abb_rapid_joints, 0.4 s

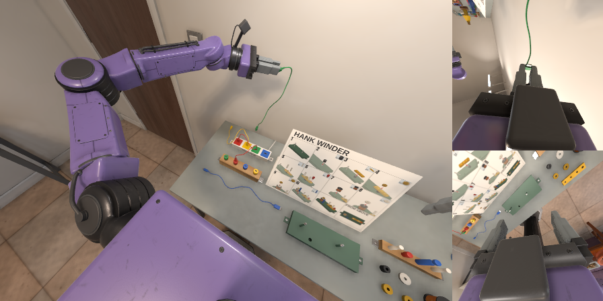R joints 154 77 52 120 65 133 -158, 381 -330 384, 0 0 -100, -48 -88 0, 94. L joints 126 58 55 92 14 -38 97, 630 172 457, 48 -86 -18, 87 45 21, 11. Torso joints 787. Base. Camera 111 38 712, 48 30 -82, 53 -85 0
T_ROB_R: MoveAbsJ [154.3,77.1,51.8,120.4,64.7,133.0,-158.2], vmax, fine, tool0;
T_ROB_R: g_MoveTo 94.0;
T_ROB_L: MoveAbsJ [125.5,58.4,55.4,92.3,14.0,-38.5,97.0], vmax, fine, tool0;
T_ROB_L: g_MoveTo 11.3;
Set_torso [787.3];
Set_base [0.0,0.0,0.0];

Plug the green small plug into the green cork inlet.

T_ROB_L: MoveAbsJ [129.0,61.5,57.4,93.1,16.0,-41.6,97.8], vmax, fine, tool0;
T_ROB_L: g_MoveTo 0.0;
